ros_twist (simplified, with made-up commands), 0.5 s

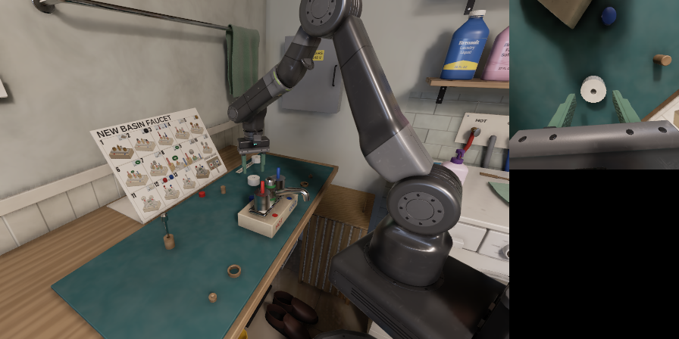R 582 82 70, 0 0 -100, 34 94 0, 58. Base. Camera -89 521 441, 76 -50 -42, -55 -83 0

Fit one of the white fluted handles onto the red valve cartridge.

twist: {linear: {x: 0.001, y: -0.003, z: -0.049}, angular: {x: 0.00, y: 0.00, z: 0.00}}
gripper: {position: 0.058}
cmd_vel: {linear: {x: 0.000, y: 0.000}, angular: {z: 0.000}}
